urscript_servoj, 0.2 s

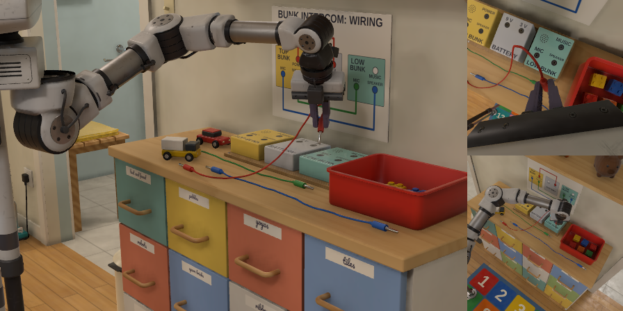R joints -39 115 92 83 87 98 -106, 836 31 160, 18 36 -92, 90 -44 0, 13. Torso joints 513. Camera 355 -1615 548, 16 95 -26, 98 -17 -2
servoj([-0.6807, 2.0105, 1.6121, 1.4554, 1.5262, 1.7056, -1.8552])
rq_move(226)
set_torso([0.513])

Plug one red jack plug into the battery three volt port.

servoj([-0.8548, 1.9731, 1.5624, 1.6793, 1.8208, 1.6248, -1.6912])
rq_move(255)
set_torso([0.514])
